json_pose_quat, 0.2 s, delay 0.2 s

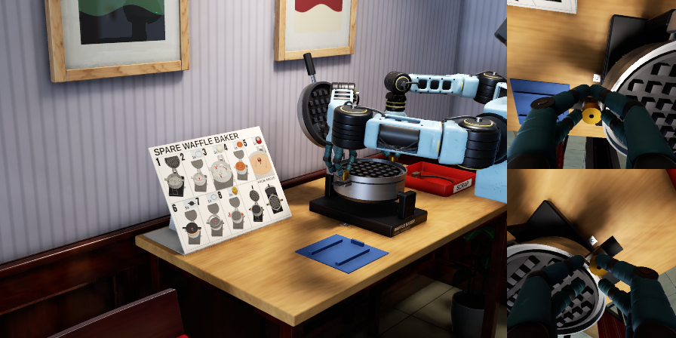R 503 -124 187, 0 4 -100, -66 -75 -3, 12, tips 16 -16 131, 19 12 129, -19 16 130, -19 -16 129. L 520 125 176, 0 0 -100, 9 -100 0, 0, tips 19 4 130, 19 -9 130, -19 -19 131, -19 20 131. Base. Camera -490 1503 664, 68 -68 -28, -71 -71 1
{"right": {"position": [0.503, -0.124, 0.187], "rotation": [0.020, -0.935, 0.354, 0.009], "gripper": 0.012, "thumb": [0.016, -0.016, 0.131], "index": [0.019, 0.012, 0.129], "middle": [-0.019, 0.016, 0.130], "ring": [-0.019, -0.016, 0.129]}, "left": {"position": [0.520, 0.125, 0.176], "rotation": [0.001, 0.999, 0.044, -0.001], "gripper": 0.000, "thumb": [0.019, 0.004, 0.130], "index": [0.019, -0.009, 0.130], "middle": [-0.019, -0.019, 0.131], "ring": [-0.019, 0.020, 0.131]}, "base": [0.000, 0.000, 0.000]}

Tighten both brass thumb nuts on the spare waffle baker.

{"right": {"position": [0.513, -0.129, 0.188], "rotation": [0.007, -0.999, 0.049, 0.004], "gripper": 0.033, "thumb": [0.018, -0.024, 0.131], "index": [0.019, 0.025, 0.131], "middle": [-0.019, 0.025, 0.131], "ring": [-0.019, -0.025, 0.131]}, "left": {"position": [0.514, 0.109, 0.177], "rotation": [0.000, 0.902, -0.432, -0.001], "thumb": [0.019, 0.001, 0.129], "index": [0.019, -0.005, 0.129], "middle": [-0.019, -0.015, 0.130], "ring": [-0.019, 0.015, 0.129]}}
